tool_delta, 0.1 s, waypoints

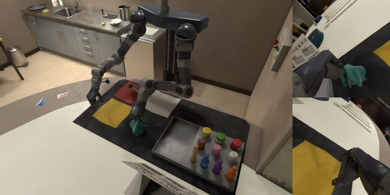R -390 912 942, 10 99 -7, -49 -1 -87, 58, tips 15 -3 125, 15 97 126, 7 43 74, -10 40 66, -22 39 60. L -97 862 754, -1 100 -1, 51 2 86, 0, tips 14 -39 125, 16 -52 126, 6 -45 62, -10 -43 56, -22 -42 51. Base. Camera 989, -3 67 74, 100 4 0

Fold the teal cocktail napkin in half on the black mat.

R500500500t500500500i500500500m500500500r500500500l500500500 L500490503500500501501t504476490i505524489m500500500r500501501l500500500 B500500500
